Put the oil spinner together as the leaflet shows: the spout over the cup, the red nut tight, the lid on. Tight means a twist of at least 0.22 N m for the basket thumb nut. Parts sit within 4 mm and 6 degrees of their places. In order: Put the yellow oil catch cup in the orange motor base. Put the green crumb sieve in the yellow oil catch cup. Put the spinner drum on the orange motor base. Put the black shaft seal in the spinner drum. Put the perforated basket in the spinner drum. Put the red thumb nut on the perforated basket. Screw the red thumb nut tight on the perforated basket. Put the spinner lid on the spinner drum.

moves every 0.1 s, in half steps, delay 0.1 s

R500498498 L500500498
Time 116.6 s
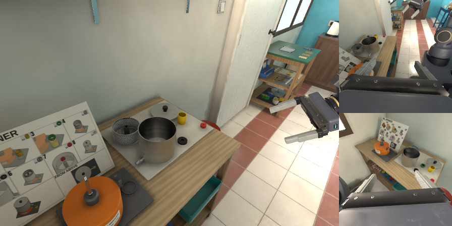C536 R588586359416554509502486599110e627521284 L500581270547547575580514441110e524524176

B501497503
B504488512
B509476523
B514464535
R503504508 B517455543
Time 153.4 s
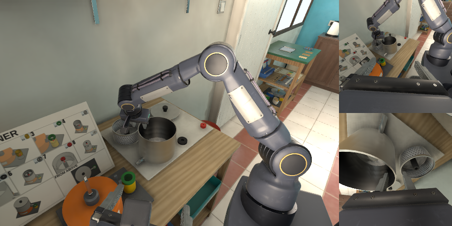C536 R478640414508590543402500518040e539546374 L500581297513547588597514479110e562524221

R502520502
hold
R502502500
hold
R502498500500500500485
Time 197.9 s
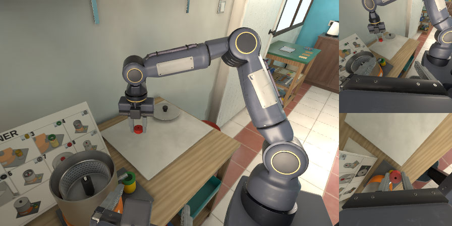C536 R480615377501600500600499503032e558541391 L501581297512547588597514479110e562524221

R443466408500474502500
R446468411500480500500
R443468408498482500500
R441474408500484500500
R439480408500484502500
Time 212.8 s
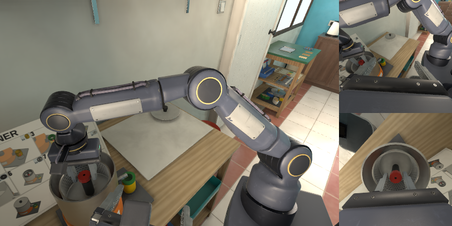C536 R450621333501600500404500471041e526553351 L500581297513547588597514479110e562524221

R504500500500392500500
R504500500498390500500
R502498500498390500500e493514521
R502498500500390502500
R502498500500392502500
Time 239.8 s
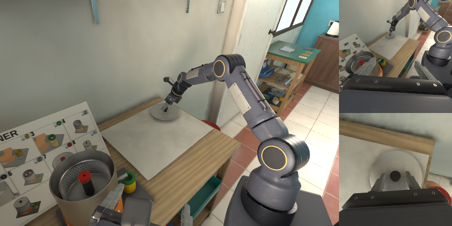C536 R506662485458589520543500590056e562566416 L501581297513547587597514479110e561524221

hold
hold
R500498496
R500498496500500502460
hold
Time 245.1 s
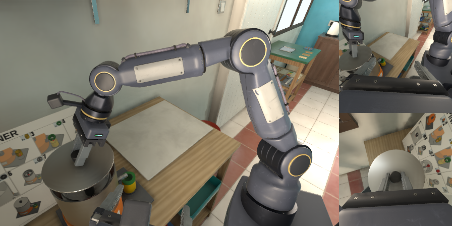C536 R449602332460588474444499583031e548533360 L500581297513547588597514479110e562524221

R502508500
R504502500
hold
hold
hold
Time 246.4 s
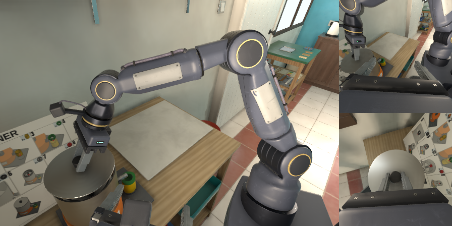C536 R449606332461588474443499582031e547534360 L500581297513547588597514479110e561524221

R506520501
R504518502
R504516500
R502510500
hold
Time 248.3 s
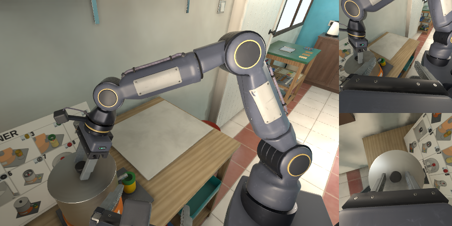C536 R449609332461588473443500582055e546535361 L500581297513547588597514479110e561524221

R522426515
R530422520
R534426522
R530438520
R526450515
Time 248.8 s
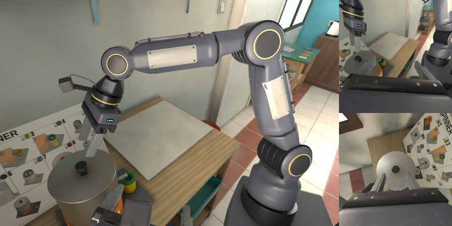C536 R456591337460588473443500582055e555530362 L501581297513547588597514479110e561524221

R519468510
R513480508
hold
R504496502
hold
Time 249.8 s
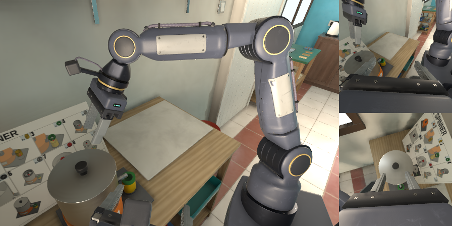C536 R459584339461588473443500582055e560528364 L500581297513547588597514479110e561524221

hold
hold
hold
hold
hold
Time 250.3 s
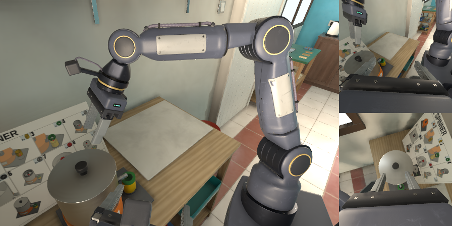C536 R459584339461588473443500582055e560528364 L500581297513547588597514479110e561524221

done
